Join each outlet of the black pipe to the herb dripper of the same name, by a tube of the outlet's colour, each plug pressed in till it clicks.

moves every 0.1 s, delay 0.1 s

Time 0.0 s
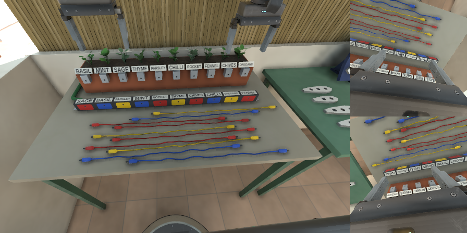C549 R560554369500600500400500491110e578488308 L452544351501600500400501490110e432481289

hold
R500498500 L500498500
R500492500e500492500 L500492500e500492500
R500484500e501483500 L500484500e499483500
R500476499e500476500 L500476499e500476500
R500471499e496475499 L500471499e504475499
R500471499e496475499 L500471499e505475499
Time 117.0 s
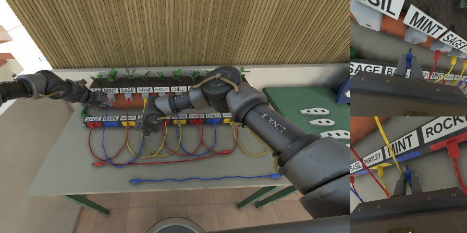C549 R460655362468583546594534504013e535563327 L412636389528582549594465504013e377549301

R500500513 L500499512
R499500512 L499499512
R499499512 L500500512
R500499513 L500500513
R499500515 L499500514
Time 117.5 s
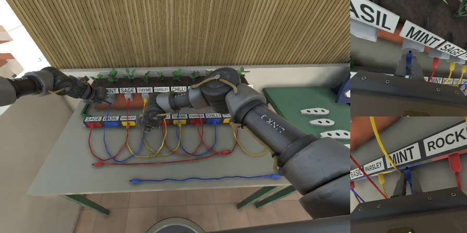C549 R460655369469583546594533504013e535564328 L412636396528583549594465504013e383551305

R499500514 L499499514
R499500515502501501500 L499500515
R499500513 L499500514
R499500511
R499500508 L499499507
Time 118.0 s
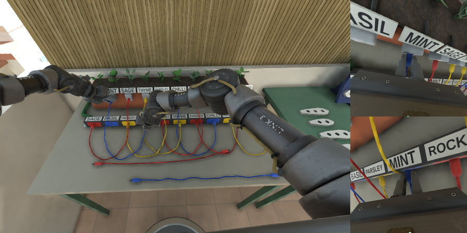C548 R460655371468584545594533504013e534564329 L412636398529583547594466504013e386552309

R499500504 L499499503
R499500501 L499499500
R500500499 L500499498
R500500499
hold
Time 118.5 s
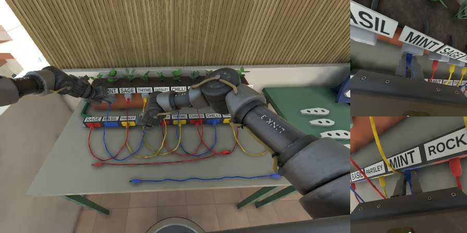C549 R460655369468583546594534504013e535564327 L412636396528582549594466504013e384551305

hold
R500500500500500500516 L500499499500500500516
L500499500
R500500500
R501498500 L500497499
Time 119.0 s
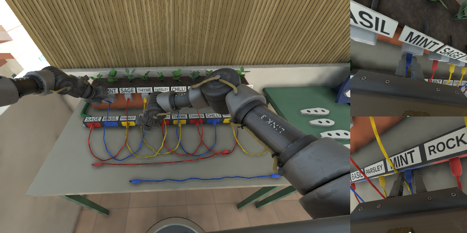C549 R460655369468583546594534504029e535564327 L412636396528582549594466504013e384551305

R502492499e502490502 L499492496
R505484498500501500500 L497485492500499500500
R508472495500505499500 L495477483500494501500e483479487
R511466493500510498500 L495477475500489503500e482473485
R514464493500515497500 L497483471500484504500
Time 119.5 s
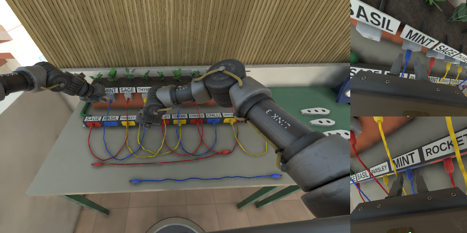C549 R462647368471583548594533500029e536559328 L411629392525583551594466509029e380547303

R517466492500518496500 L499491469499482504500
R522470490499519495500 L501497468498481504500
R527474487499519495500 L502500468498481504500
R532482485499519495500 L503502468498481504500
R536488484498519495500e496483497 L504504468498481504500
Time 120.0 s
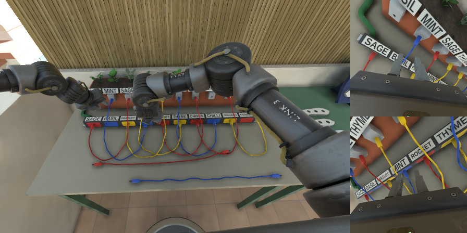C549 R472633364489584553593528475029e534548328 L411626378505584553589473535029e375539297

R538495483498519496500e494479496 L505505467498481504500
R539499482498519496500e494476495 L504505467497481504500
R539502482497519496500e492478494 L504504467497481503500
R539502482497519496496e491479493 L504505466496481503496
R539502481497519496500e492480493 L504505466496481503500
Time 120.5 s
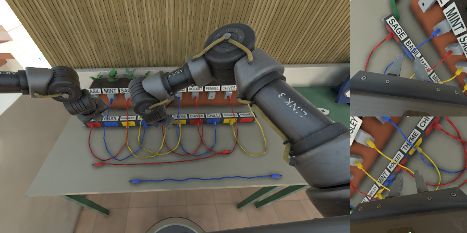C549 R490630356511586550582521446029e532538326 L413628362483586549575479563029e380536301

R539502481496519496500e498484496 L505504466496480503500
R539502481496519496500e500487497 L505504466496480503500e533492518
R538503481496519497500e503491499 L505505465496480503500e537487517
R538503480496519497500e506492500 L505507465495480503500e538487516
R538504480496519497500e507493501 L505508465495480502500e536490513
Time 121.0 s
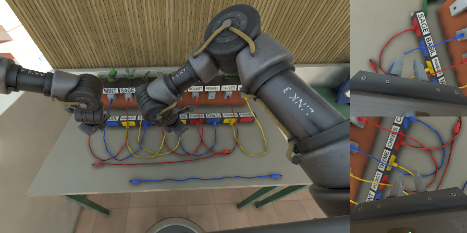C549 R510631346532587537559513420025e531530324 L415630343464587534548487587025e394533309

R537506481496519497500e510497503 L505510466495481502500e533494512
R535510481496519498500e514504506 L505513466495481502500e532496511
R533514481495519499500 L505516467495480501500e528505510
R532518482495519499500 L505518469495480501500e518511508
R529520484496518499500 L505519472495482500500
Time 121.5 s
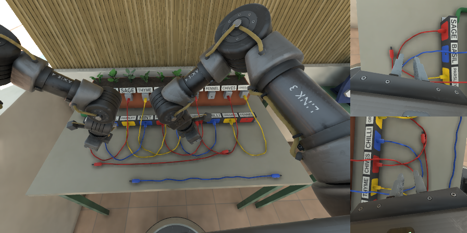C549 R528636336544588519530505405025e537530326 L417637327454588513517495598025e409530315

R525522485496516498500 L504520474496483500500
R519519489497511499500 L504518479497488500500
R514515492498506500500 L503515484498493500500
R508508496 L502508491499497500500
hold
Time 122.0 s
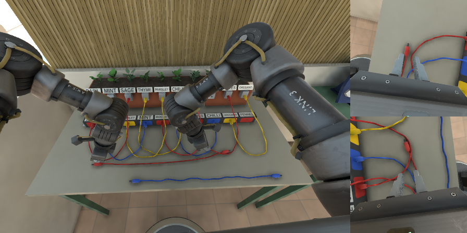C549 R538645330547588505510500401025e545539330 L419645316452588498496500600025e413539317

hold
hold
hold
hold
L496504500
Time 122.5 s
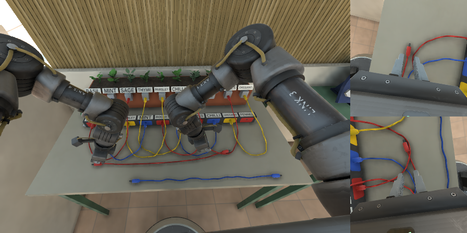C549 R538645330547588505511500401025e546539330 L419645316452588498496500600025e413539317

L491509499500499500500
L485517498500498500500
L483523498500498500500
L487526499500498500500
L493524499
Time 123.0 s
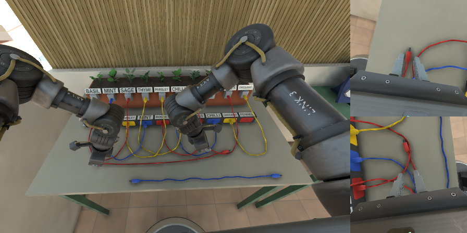C549 R538645330547588505511500401025e546539330 L414652315452588497493500600025e409544317

L498519500
L500514499
L500507500
L500503500
L500503500500500499475
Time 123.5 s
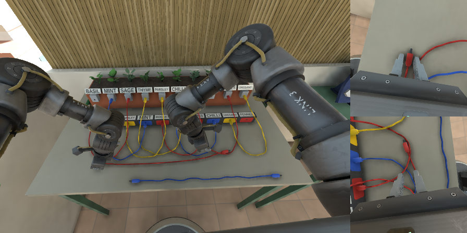C549 R538645330547588505511500401025e546539330 L412659316452588496492500600025e408552317

hold
hold
hold
hold
hold
Re500499500 L498493499e500491500
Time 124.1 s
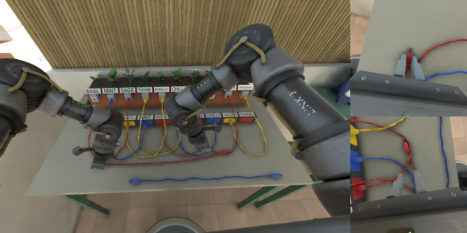C549 R538645330547588505511500401025e546539330 L412660316452588497492500600014e408552317

L495484499
L488476499
L481475497
L473480496
L468488496
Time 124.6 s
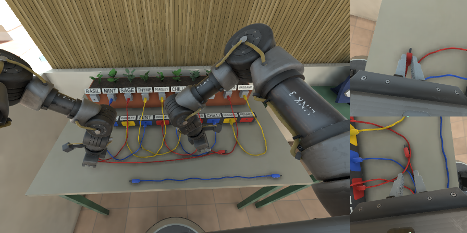C549 R538645330547588505511500401025e546539330 L407651315453588497492500600014e403545315

L470494497
L476497498
L487498499
L495499499500500501500
hold
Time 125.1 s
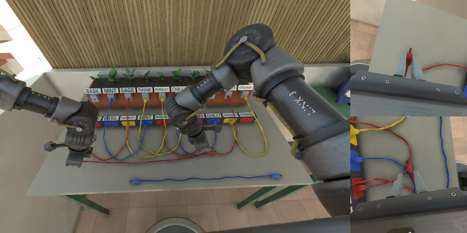C549 R538645330547588505511500401025e546539330 L396649314453588496492500600014e392541309

hold
hold
hold
R501500499500501500500 L501500501
R502500499 L502500502 B500500502
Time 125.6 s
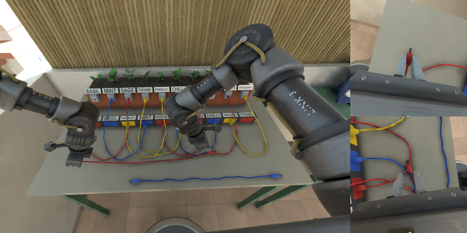C549 R538645330547588505511500401025e546539330 L396649314452588496492500600014e393541310

R503500499 L502500502 B500500505
R503500499 L502500502500501500500 B500500509
R504500499500501499500 L503500503 B500500512
R505500498500502499500 L505500505500502500500 B500500514
R508500497500502500500 L507500508500502500500 B500500516
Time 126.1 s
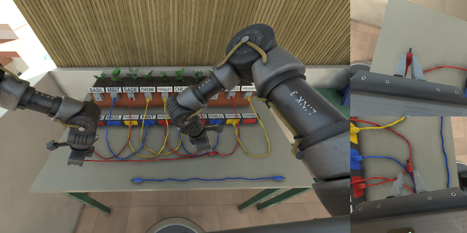C549 R540645330548588504509500400025e547539330 L397649315452588497493500600014e394541311

R511500496500503500500 L510500510500503500500 B500500518
R513500496500503500500 L512499511500503500500e514497506 B500500520
R514500495500503500500 L513499512500503500500 B500500521
R515499494500504500500 L514499513501504500500 B500500523
R516499493500504500500 L515500514500504500500 B500500523
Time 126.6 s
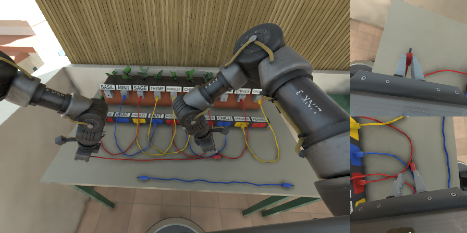C549 R545645328548588502504500400025e552540331 L402649320452588499498500600014e400541314

R517500493500505500500 L517500515500505500500 B500500524
R518500492500505500500 L518500516500505499500 B500500525
R519500492500505500500 L519500515501505499500 B500500525
R519500491500505500500 L519500515500505500500 B500500524
R519500491500505500500 L520500515500505500500 B500500523
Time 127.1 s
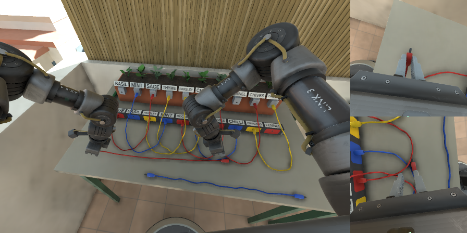C549 R554645324548588498496500400025e561539332 L411649328453588503507500600014e407541316

R519500490500505500500e516499500 L520500515500505500500 B500500522
R518500490500505500500e515496500 L520500515500505500500 B500500521
R516500490500504500500 L519500513500505500500 B500500519
R515500491500504500500 L518500512500504500500 B500500517
R515500491500504500500 L516500511501504500500 B500500514
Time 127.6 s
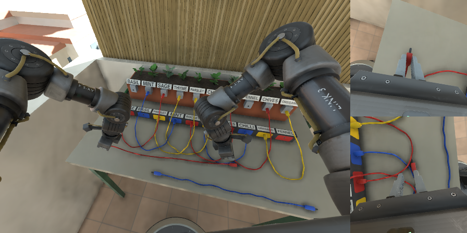C549 R562646320547588495488501401025e568539332 L420649334453588507514500599014e416542318

R514500492500504500500 L516499510501503500500 B499500512
R512500493500503500500 L514499508500503500500 B499500510
R509499494500502500500 L512499506500503500500 B500500508
R507499495499502500500 L508500505
R505500497500502500500 L507500505500502500500
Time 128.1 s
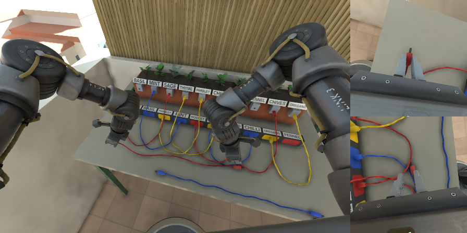C549 R569645316547588492483501402025e574539332 L427649339453588510520500598014e422543320

R505501497500502500500 L507500504
R504500497 L505499502
R503500497 L503500501
hold
hold
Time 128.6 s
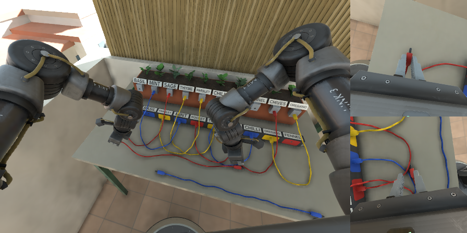C549 R571646314547588491480500402025e577539332 L430649341453588511522500598014e424544320

hold
hold
R494498501 L499493500
R487497502 L496485500
R479495504 L490478502
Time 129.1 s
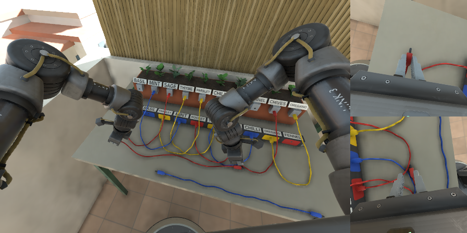C549 R569645315547588491480500402025e576540332 L430648341453588511522500598014e424543320

R474494505 L484476503
R471493506 L477481504
R470494506 L471488505
R470496506500499500500 L467495505
R469498506 L467498506
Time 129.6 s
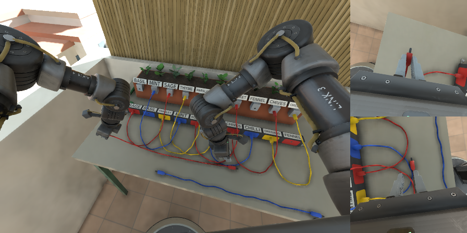C549 R556643317547588491481500402025e566538332 L419639343453588510522500598014e416535317

R470500506 L466499506e478496493
R470501506 L467499506
R471502506e472502497 L468498506
R470503506e470503496 L467498506e471506490
R470505506 L466498506e470507489
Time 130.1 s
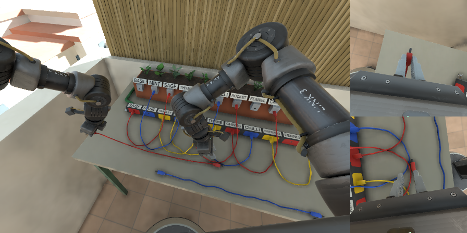C549 R541643320547588491481500402025e553539331 L403638346453588510522500598014e404534313

R471506505 L467500505
R476505505500499500500 L472499505
R483504504 L480498504e484505493
R492502502 L490498502e491503496
R497501500500500500500 Le496501498
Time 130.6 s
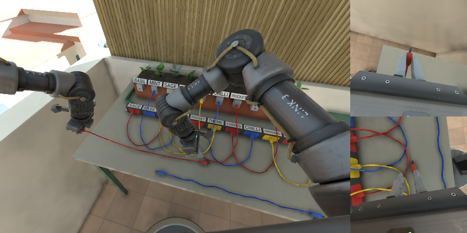C549 R530645323547588491482500402025e541542329 L390638348453588511522500598014e392536309

hold
hold
hold
R503504497500501500500 L500500500
R506509494
R509518490500502500500
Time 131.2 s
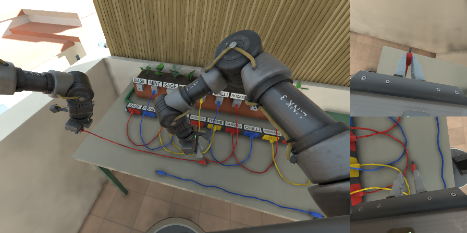C549 R529646323547588491482500402025e540542329 L389638348453588511522500598014e391536308

R510524489500503500500
R508526490
R504523494500502500500
R501518497
R500514499
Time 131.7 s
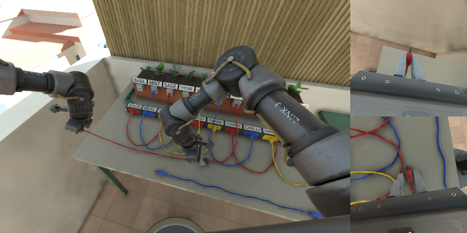C549 R533656318547588489478500402025e542552330 L389638348453588511522500598014e391536308

R500508500
hold
hold
R501500500500500500475
hold
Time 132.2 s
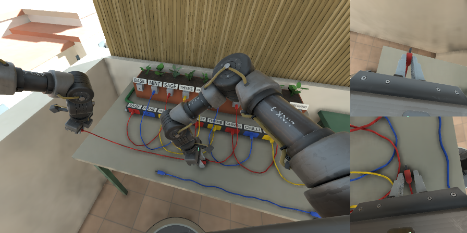C549 R533660318547588489478500403025e542555330 L389638348453588511522500598014e391536308

R500500500
hold
hold
hold
R499493500 L501497500
R498484500e499484501 L502494499
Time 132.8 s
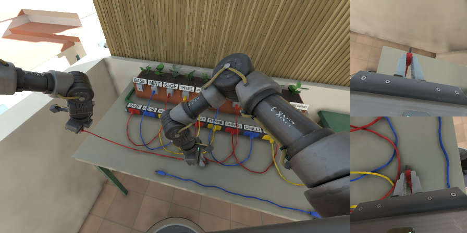C549 R533660318547588489478500403013e542555330 L389638348453588511522500598014e391536308

R497471501 L504489499
R496461501 L505486498
R494452501e496452495 L506482498
R494449501e495447492 L507479498
R494450501 L506480499
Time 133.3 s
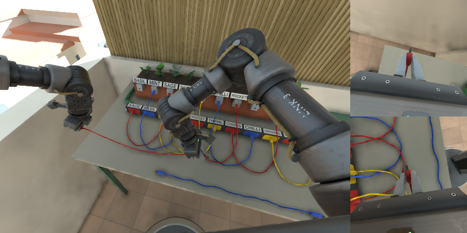C549 R531643318547588489478500403013e542542329 L391632347453588511522499598014e391533307

R495455500 L505484498
R496465501 L505487500
R497477501e498477492 L504491500
R498489500e496485494
R499495500
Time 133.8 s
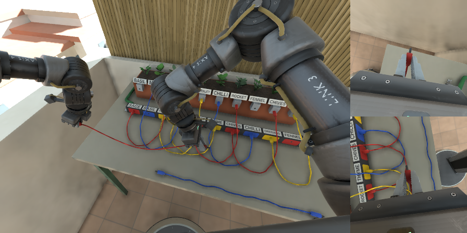C549 R529625319547588489478500403013e542523326 L393625347453588511522500598014e392527307

hold
hold
hold
hold
B500500499
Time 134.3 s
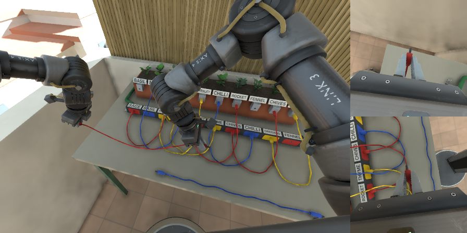C549 R529625319547588489477500403013e541521325 L394625347453588511522500598014e392527307

B500500491
B500500477
R502500500 B500500460
L503499501 B500500446
L504498501 B500500435
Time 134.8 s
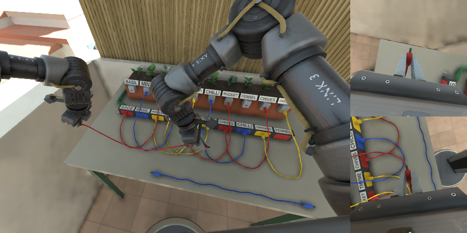C549 R529625319547587489478500403013e540522326 L394625347454588511522499598014e391527305

L503499501 B500500428
R501500499 B500500428
B500500431
B500500439
B500500451
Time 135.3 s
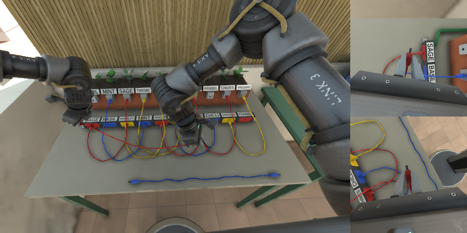C549 R529625319547588489478500403013e539521326 L394625347453588511522500598014e391527304

L499500499 B500500465
R498500500 L498500498 B500500482
L497500498
R497499500
hold
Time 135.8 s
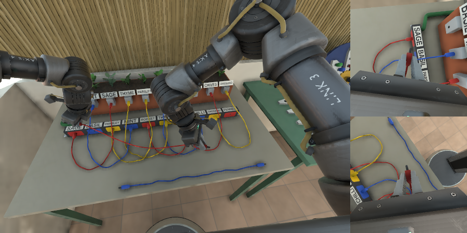C549 R529625319547588489477500403013e541522325 L393625347453588511522500598014e392527307

hold
L501499500
hold
hold
hold
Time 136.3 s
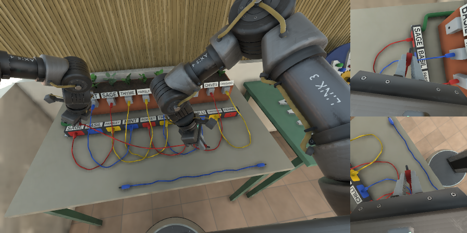C549 R529625319547588489477500403013e541522325 L393625347453588511522500598014e392527307

B500500498
B501500487
B503500470
R502500500 L502499501 B504500452
L504499502 B505500439
